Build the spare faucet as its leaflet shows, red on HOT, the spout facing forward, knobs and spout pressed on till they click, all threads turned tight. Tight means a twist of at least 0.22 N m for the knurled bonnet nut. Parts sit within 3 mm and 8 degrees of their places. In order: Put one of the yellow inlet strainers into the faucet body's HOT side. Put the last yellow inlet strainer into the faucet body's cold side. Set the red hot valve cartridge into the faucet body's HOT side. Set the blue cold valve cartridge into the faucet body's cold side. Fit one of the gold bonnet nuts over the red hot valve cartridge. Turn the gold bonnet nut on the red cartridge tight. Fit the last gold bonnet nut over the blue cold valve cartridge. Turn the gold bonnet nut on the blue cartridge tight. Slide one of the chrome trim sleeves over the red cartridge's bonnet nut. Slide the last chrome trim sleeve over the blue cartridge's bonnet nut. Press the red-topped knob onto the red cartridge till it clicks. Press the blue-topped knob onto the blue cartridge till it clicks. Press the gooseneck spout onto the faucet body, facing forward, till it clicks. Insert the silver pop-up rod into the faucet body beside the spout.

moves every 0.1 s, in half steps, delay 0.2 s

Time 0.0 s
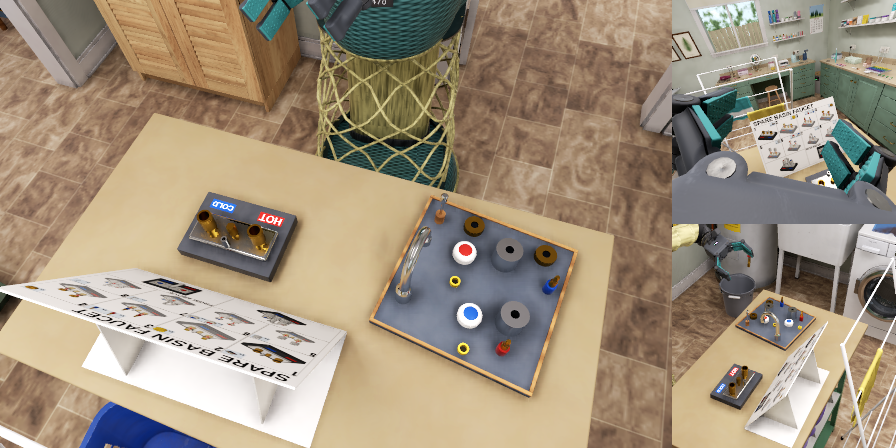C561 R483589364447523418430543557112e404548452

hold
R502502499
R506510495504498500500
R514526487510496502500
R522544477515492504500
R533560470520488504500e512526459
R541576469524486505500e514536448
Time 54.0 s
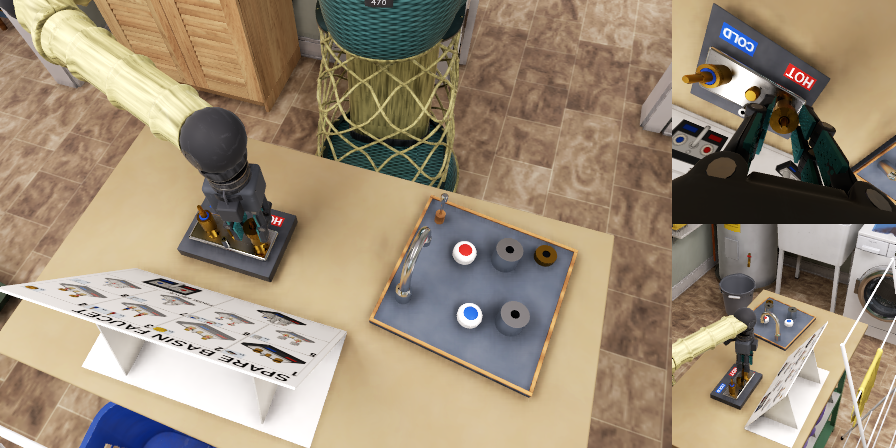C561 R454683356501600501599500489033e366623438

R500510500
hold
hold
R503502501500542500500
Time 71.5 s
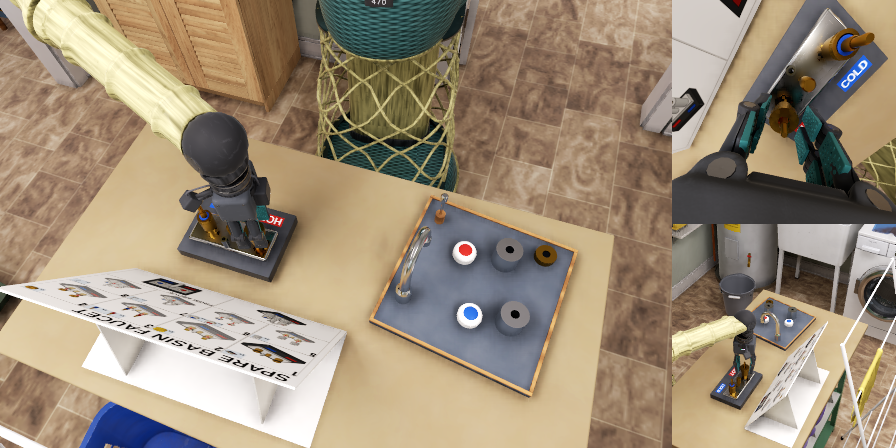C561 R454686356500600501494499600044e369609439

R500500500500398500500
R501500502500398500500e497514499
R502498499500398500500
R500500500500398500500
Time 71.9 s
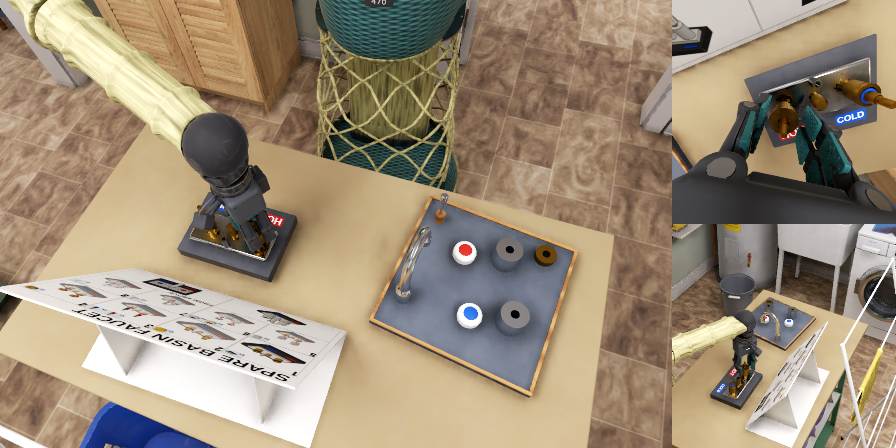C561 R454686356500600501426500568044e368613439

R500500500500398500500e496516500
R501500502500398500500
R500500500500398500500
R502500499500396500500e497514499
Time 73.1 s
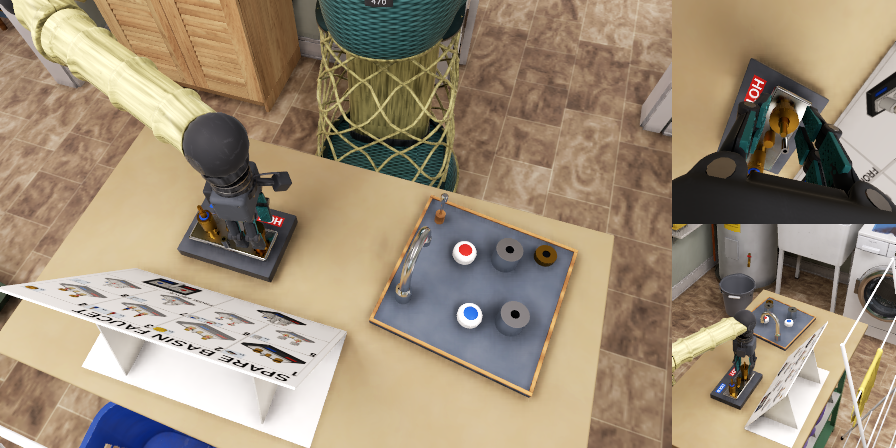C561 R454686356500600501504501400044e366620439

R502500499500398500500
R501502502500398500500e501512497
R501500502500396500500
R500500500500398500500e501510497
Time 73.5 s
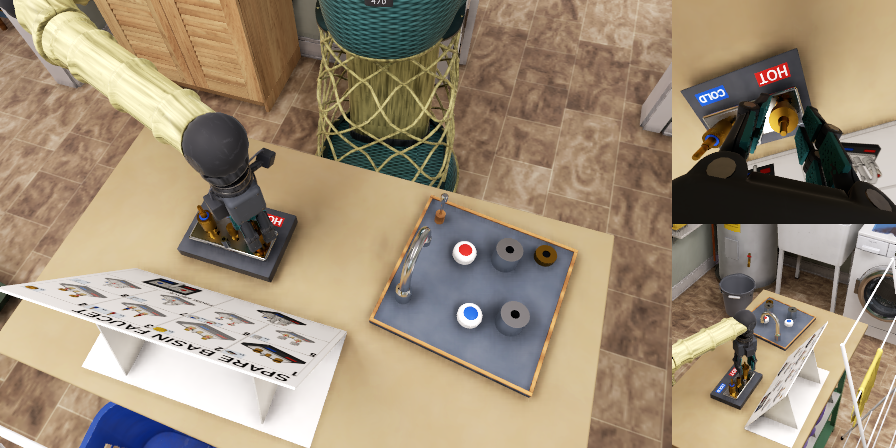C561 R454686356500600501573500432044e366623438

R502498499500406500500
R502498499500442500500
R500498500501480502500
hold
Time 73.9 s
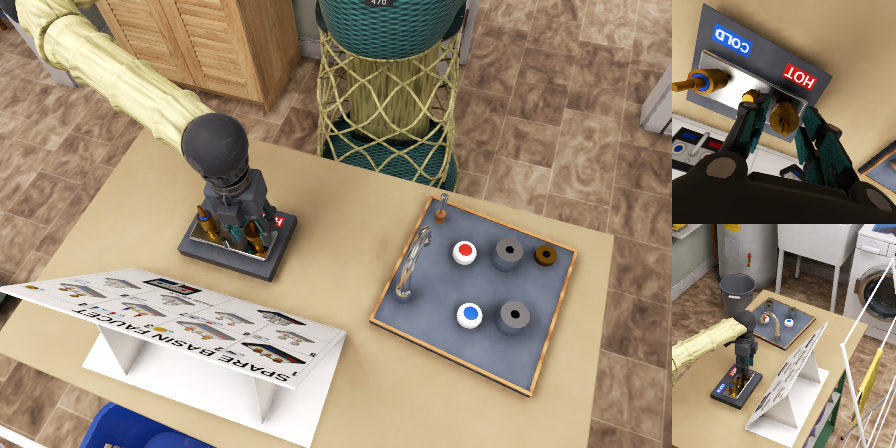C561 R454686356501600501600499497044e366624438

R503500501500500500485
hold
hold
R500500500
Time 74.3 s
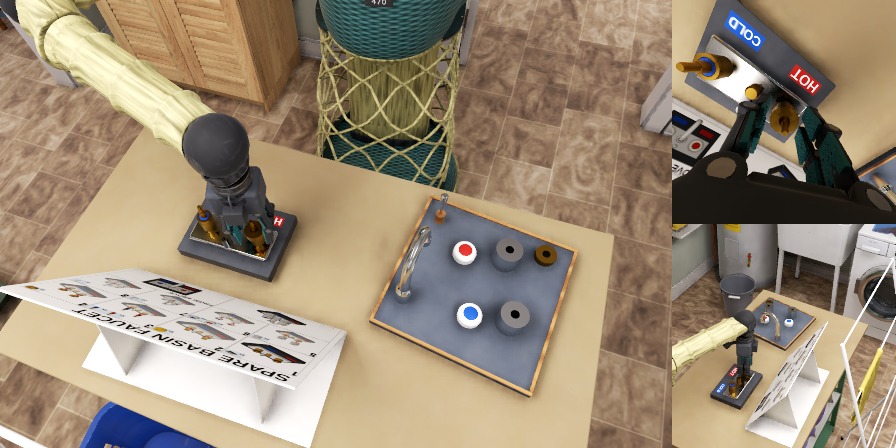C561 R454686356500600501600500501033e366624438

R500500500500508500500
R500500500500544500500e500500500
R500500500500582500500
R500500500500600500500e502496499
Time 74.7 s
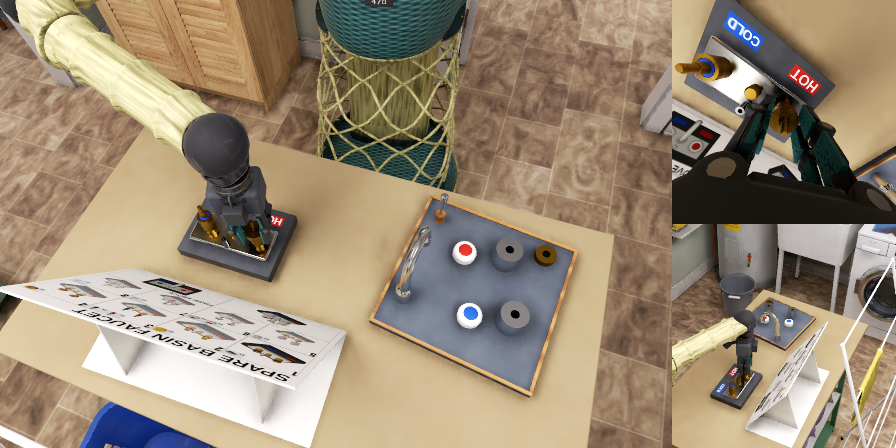C561 R454686356500600501600500494033e366624438

R500500500498604501500
R500500500498602501500
R500500500500602500500e502494499
R500500500500604500500
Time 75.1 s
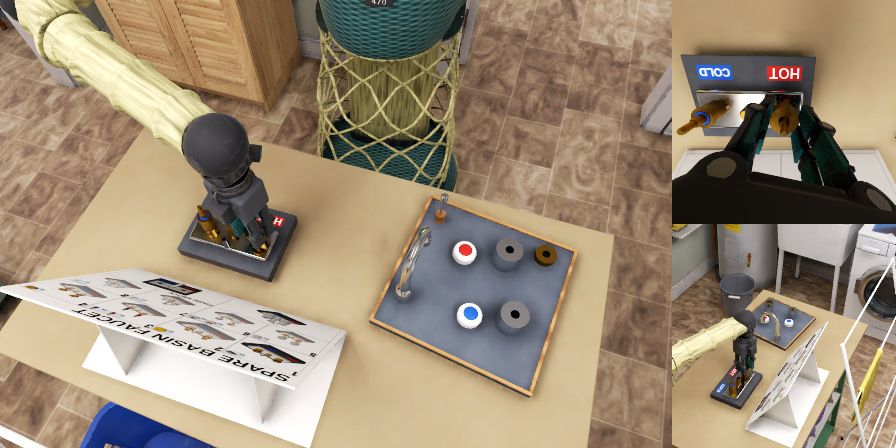C561 R454686356500600501569500428033e366622438

R500500500500602500500
R500500500500602500500e504492498
R500500500500602500500
R500500500500604500500
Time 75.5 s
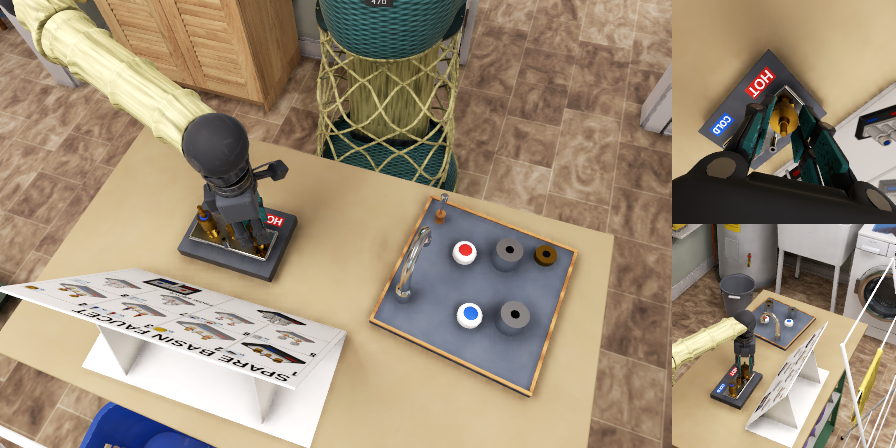C561 R454686356500600501498501400033e366620439

R500500500500604500500e504492498
R502500499500602500500
R502500499500602500500
R502500499500604500500e501488502
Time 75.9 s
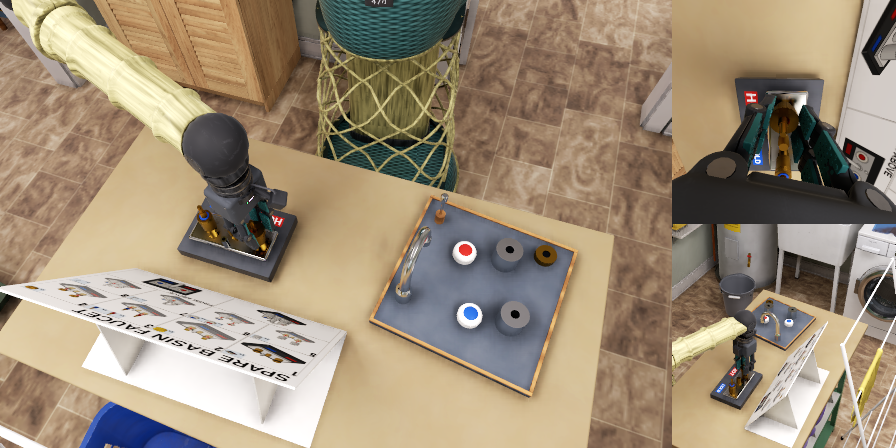C561 R454686356501600501428501431033e367618439

R500500500501602502500
R500500500501602502500
R500500500498602501500e503488501
R500500500499604503500
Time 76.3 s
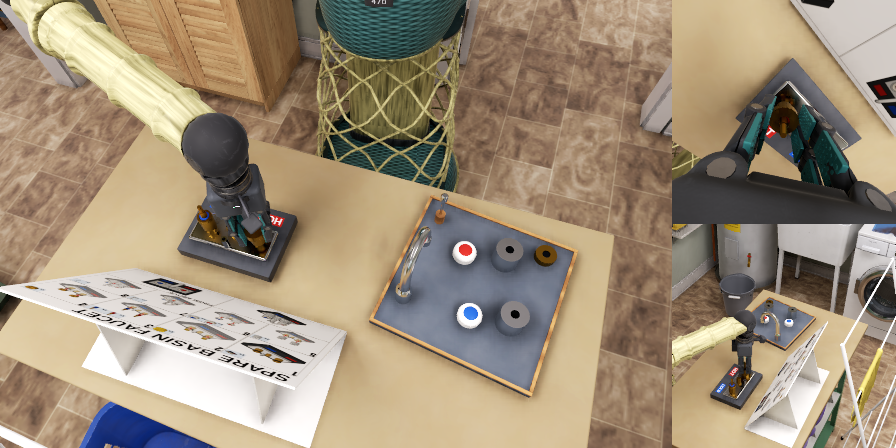C561 R454686356501600501400501502033e367615439

R500500500501604502500
R502500499500602500500e504492498
R502500499500594500500
R500500500500560500500
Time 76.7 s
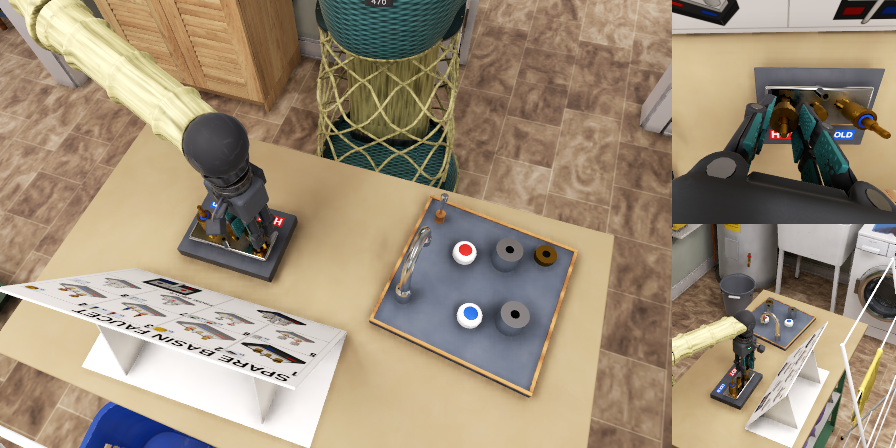C561 R454686356500600501431500573033e368612439

R500500500500524500500
hold
R502500499500502500495
R502500499500504500500
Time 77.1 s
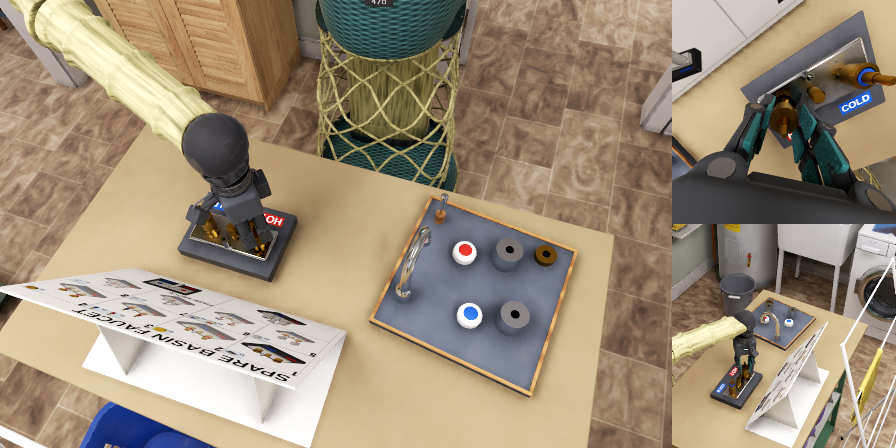C561 R454686356501600501461500592034e368611439

R502500499500520500500
R500500500500536500500
R500500500500528500500
hold
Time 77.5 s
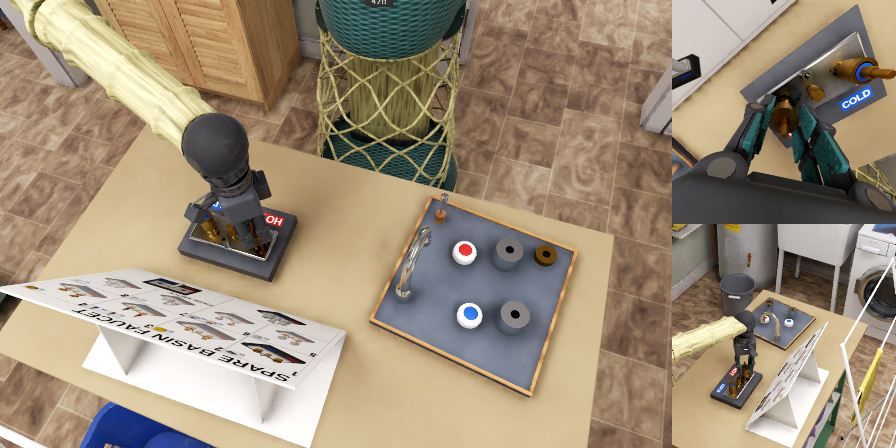C561 R454686356501600501472499596033e368611439

hold
R500498500501504502510
hold
R500500500500500500500
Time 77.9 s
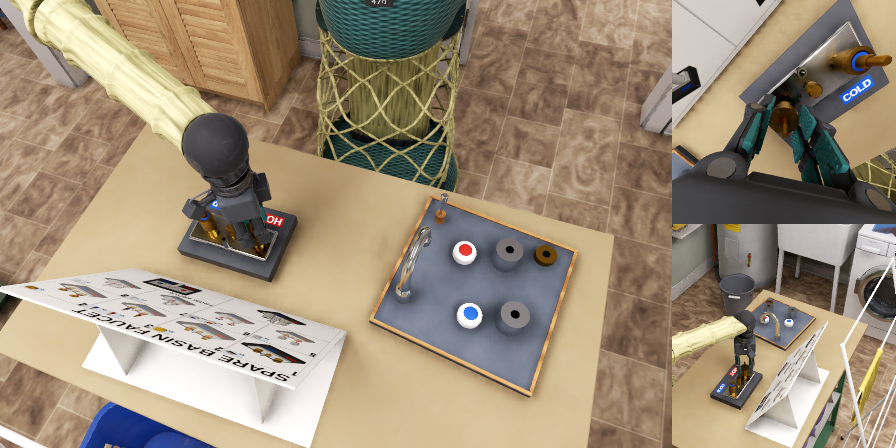C561 R454686356500600501477499597034e368610439

hold
hold
hold
R503470501
R503442501
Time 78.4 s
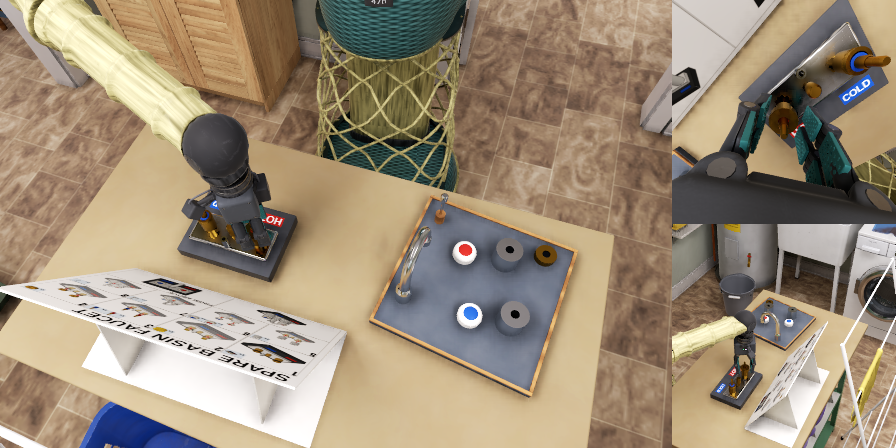C561 R454686356500600501478499597044e368610439

R509428500500492500500e504476505
R519430498500482500500e510478498
R540436495500474500500e524474485
R559440495500466500503e536474473
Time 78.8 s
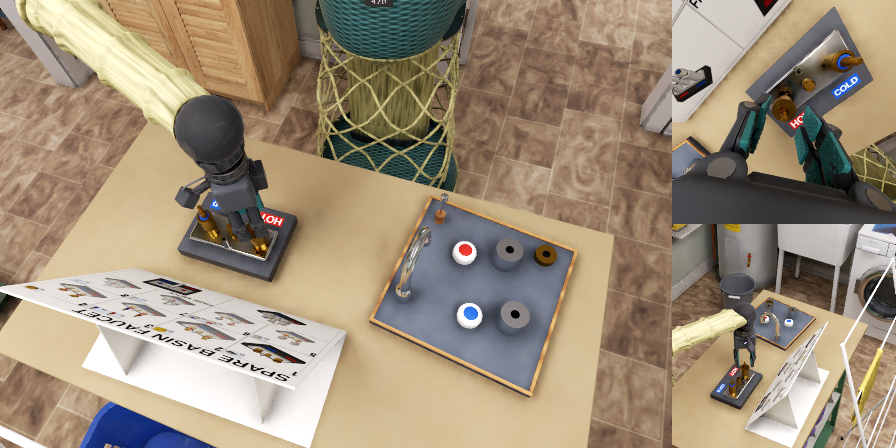C561 R455674356500600501473499596044e370605440

R581450494500464500500e546478462
R595458492500464500500e557478452
R601468492500466500500e565480449
R604476493500470500500e567482450
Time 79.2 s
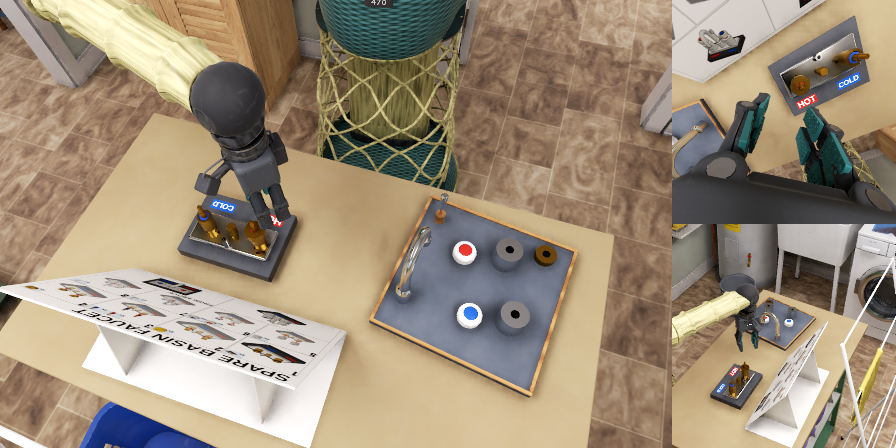C561 R470662355501600501450500587047e380600432

R607482494500472500500e571488448
R607486494500472500500e572492450
R606492492499474498500e575496451
R608498491499474498503e578498454
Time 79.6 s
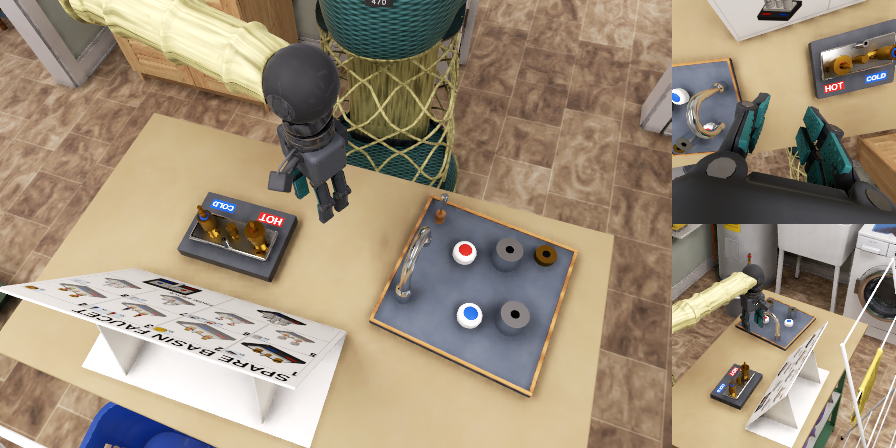C561 R493657354500600501431499573047e396597420

R609502493499474498500e582502454
R609506493499474498500e583506456
R607510494497476499500e583508460
R605514494498476501500e587510463
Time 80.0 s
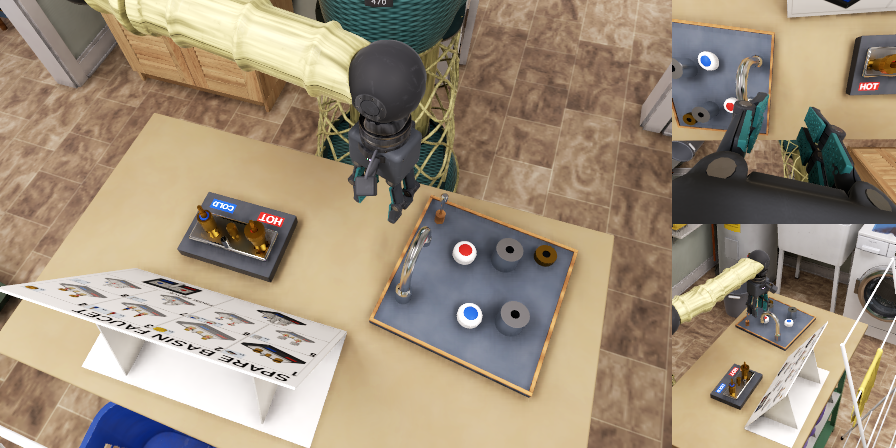C561 R517657352500600501418500557050e414597410

R604518493500474500500
R604524493499474498500
R602530493499474498500
R600534492497474499500
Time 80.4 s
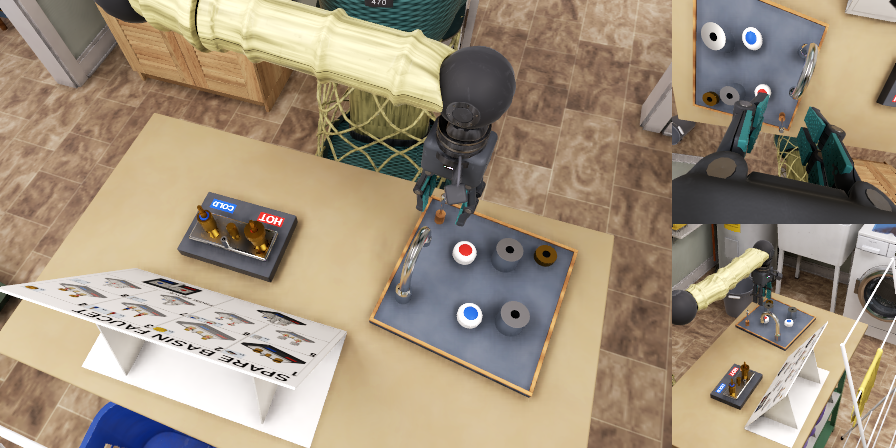C561 R540660350500600501408499540050e434600402

R598542493497472499500
R595550492499470498500e584542478
R587558494499470498500e581548479
R579568495497470499500e576548483
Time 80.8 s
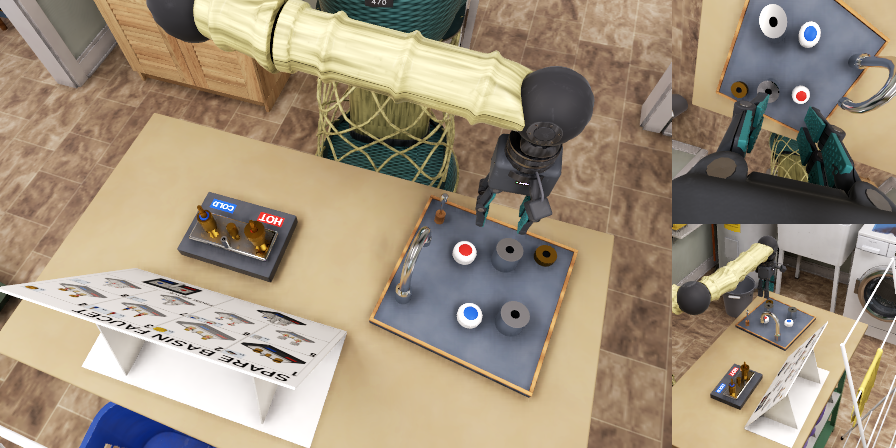C561 R562669349500600501402500520050e454606397

R566576496497470499500
R553582496499468498500
R533574496500474500500
R516558497497482499500
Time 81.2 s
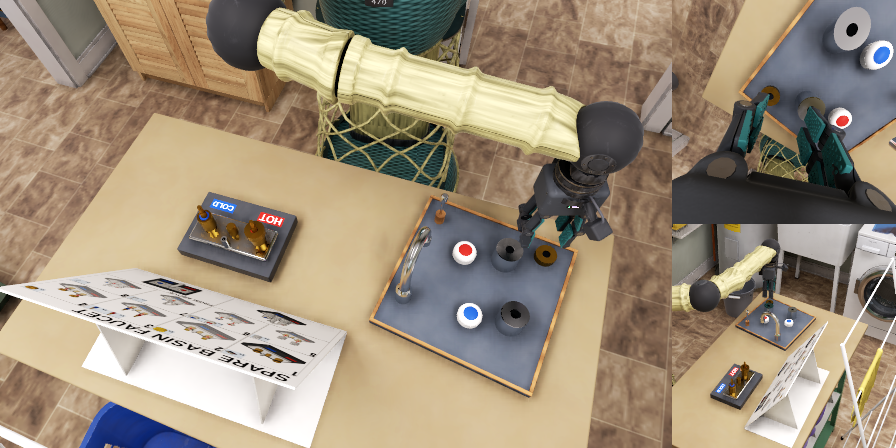C561 R579684348501600501400501496050e469617394

R506530499497490499500
hold
hold
hold
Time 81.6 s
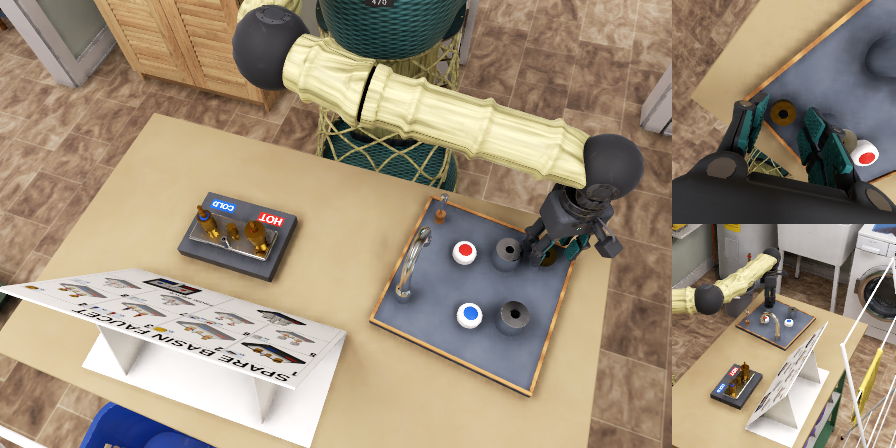C561 R582694347501600501401501484050e471622393

hold
hold
hold
R498500501
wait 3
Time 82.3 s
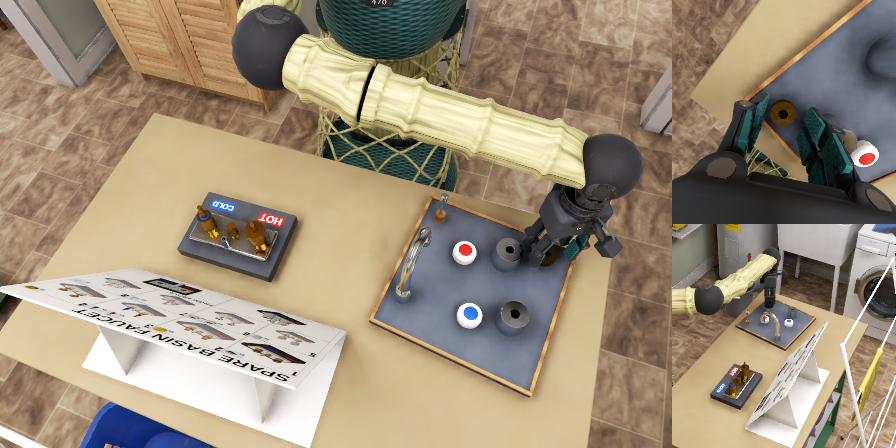C561 R582694347501600501401501485050e471622393

R500518500
R501534502501500502493
R501526502
R502508499500500500500
hold
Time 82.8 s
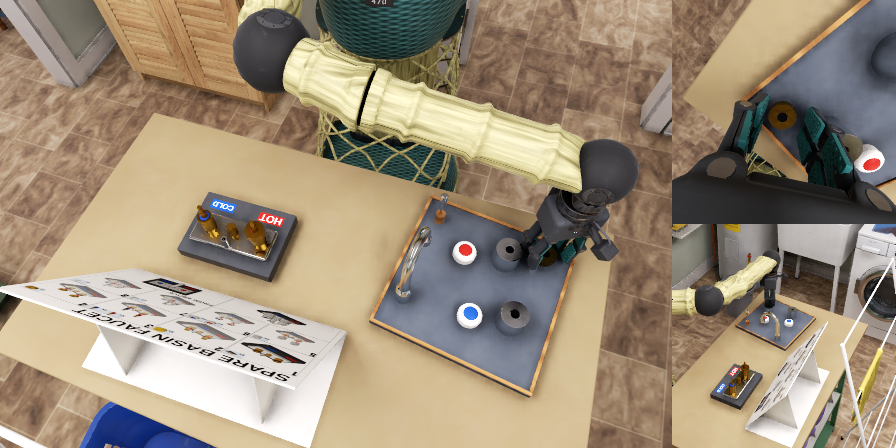C561 R582699347500600501401500484043e472624393

R500500500500500500487
R500500500
hold
hold
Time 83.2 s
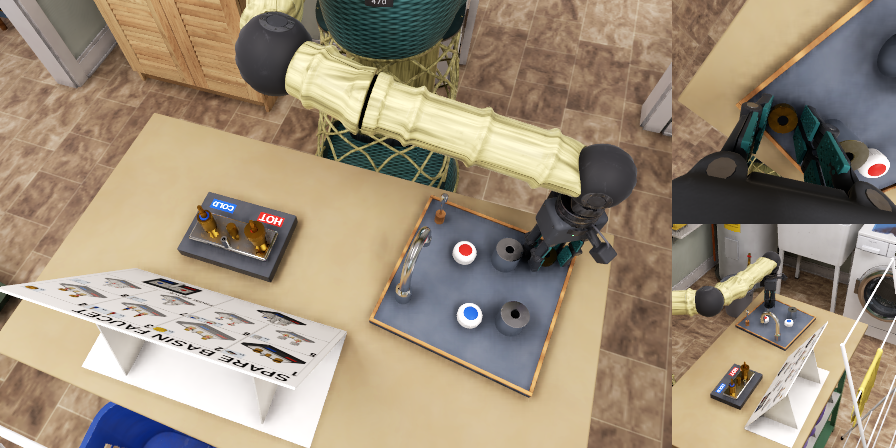C561 R582699347500600501401500485033e472624393

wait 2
R496474502500494500500
R490444502500488500500
R479418503500480500500
R465410505500474500500
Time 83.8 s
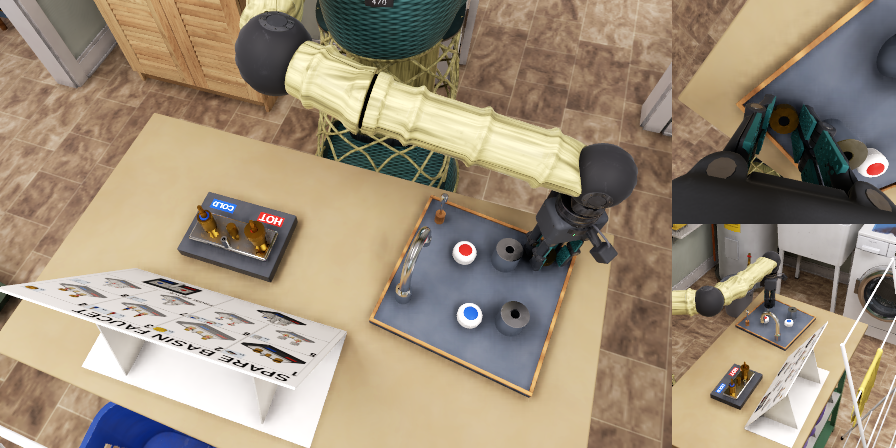C561 R582695347500600501402500481033e470621393

R450408505500472500500
R438414508502470499500e438464508
R427422509502470499500e427474509
R416430509501470502500
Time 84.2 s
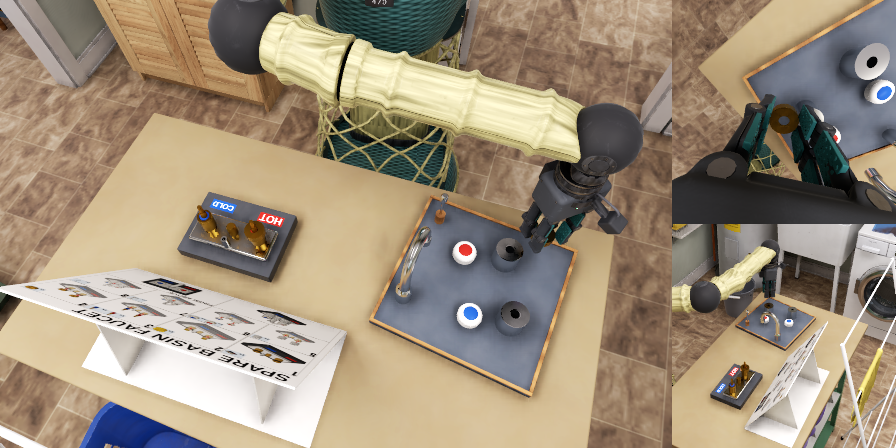C561 R573676348500600500407500463033e459611395

R412438509501472502500
R406444511503472501500
R403452513503472501500
R397458511500474500500
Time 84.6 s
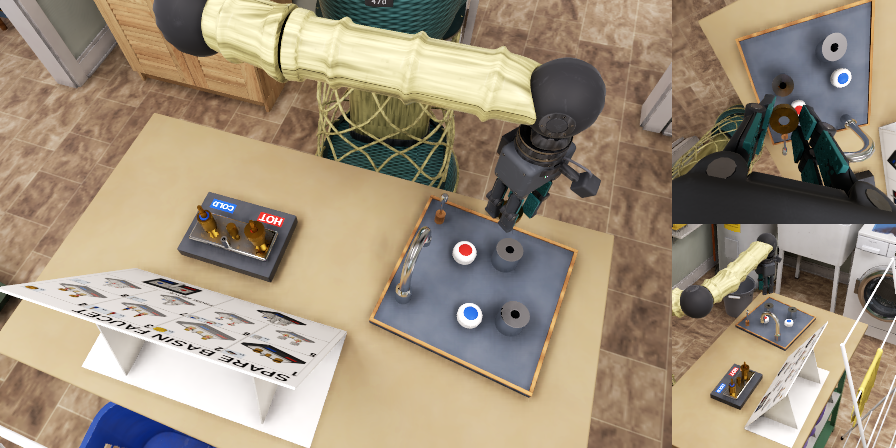C561 R555661350501600500418501443033e441605399

R397464511500474500500e409496528
R396470512503474501500e412504529
R394476513503474501500e412502533
R394480513501476502500e412502538
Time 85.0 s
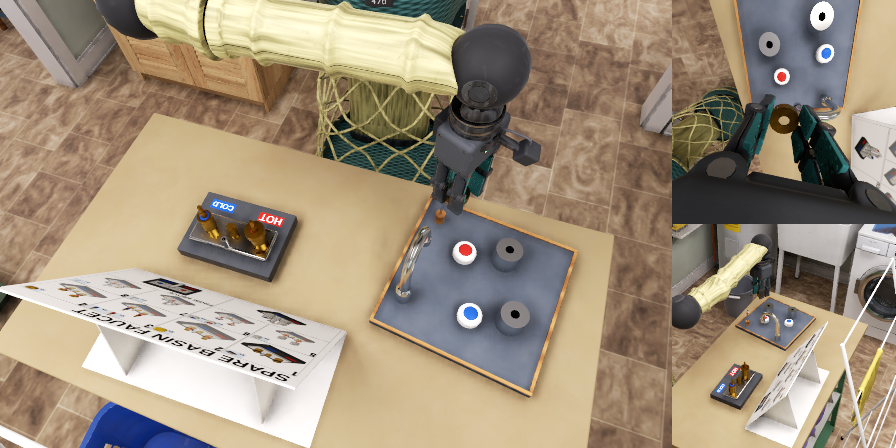C561 R532652353501600500432501427033e420604405

R394484513501476502500e414508539
R393488511501476502500e414510543
R391494512503476501500e417516544
R390496514503474501500e418518548
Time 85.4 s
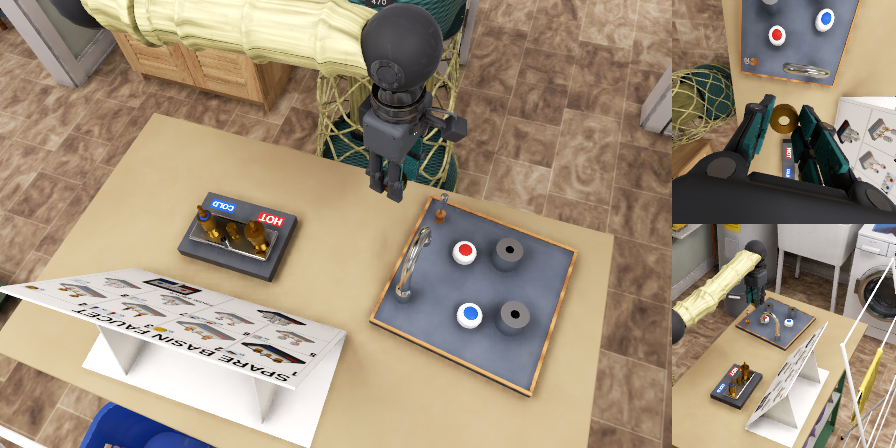C561 R509647356501600500447501415033e400605414

R391500512501474502500e420518551
R391504512501474502500e423518554
R391508512501474502500e426524555
R394512513500474500500
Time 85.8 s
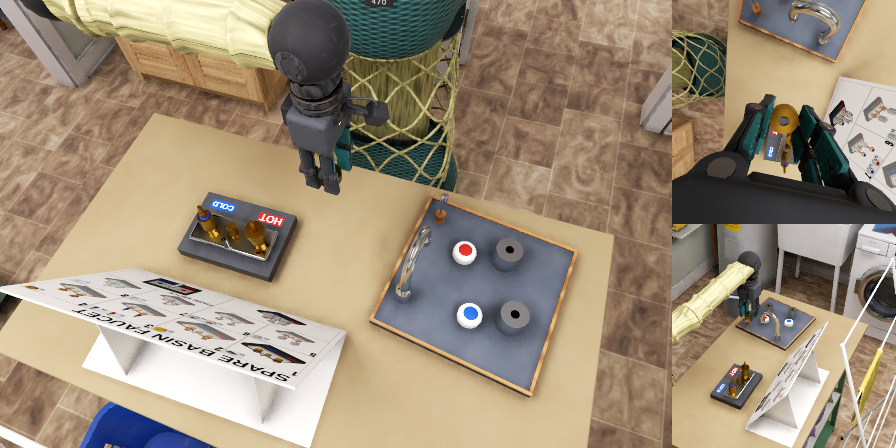C561 R485647358501600501465501406033e382609425

R394516513500472500500
R395522514501472502500
R398530513501470502500e442536557
R402536511501468502500
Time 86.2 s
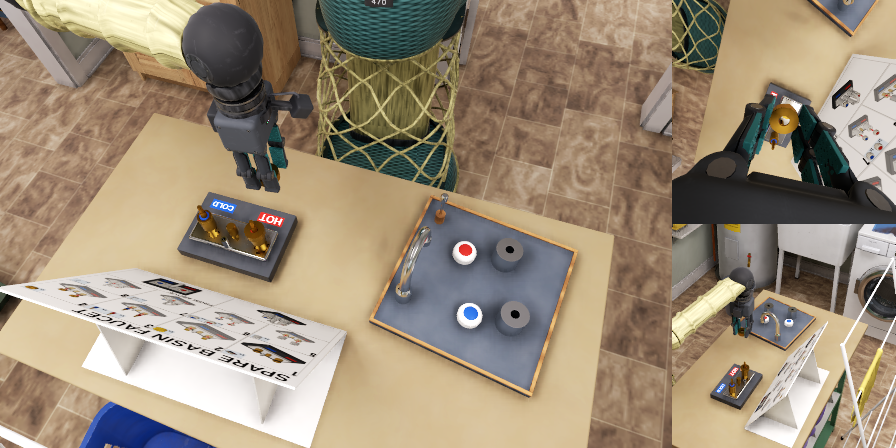C561 R461650361501600500485500401033e367615439

R406546510501464502500
R416552509500464500500
R436556509500466500500
R455558507501468502500
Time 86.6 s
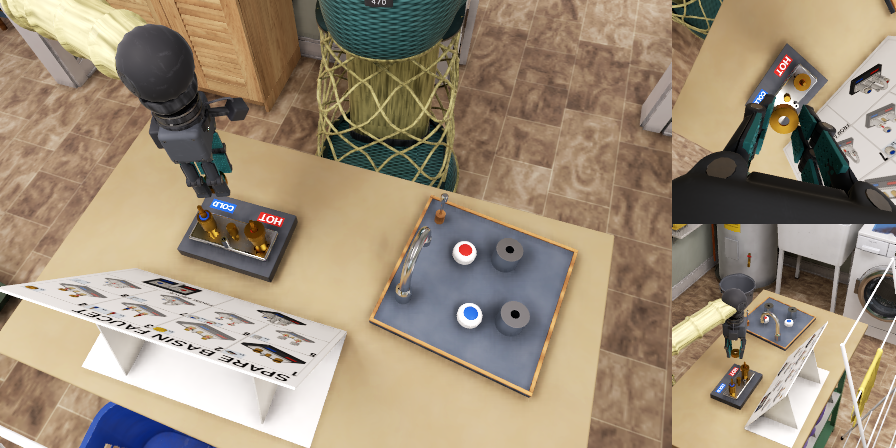C561 R439659364501600501511501401033e356623451

R475554503501476502500e487530515
R490544502500480500500e493526508
R498524501500452500500e498516501
R500506500500422500500e498510501
